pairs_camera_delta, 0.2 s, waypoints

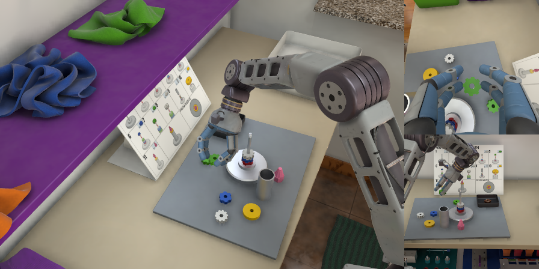R 32 68 1126, -31 93 20, -85 -37 38, 28, tips 18 -22 147, 18 22 147, -18 25 148, -18 -25 147. Base. Camera 1821, -1 -71 -71

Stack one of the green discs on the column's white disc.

position x=+20 y=-35 z=-21 rotation rx=-0.3 ry=+0.4 rz=+0.4 grip=+1 thumb thumb_x=+0 thumb_y=-1 thumb_z=+0 index index_x=+0 index_y=+0 index_z=+0 middle middle_x=+0 middle_y=-5 middle_z=-1 ring ring_x=+0 ring_y=+4 ring_z=-1 | base forward=+0 left=+0 turn_left=+0.0
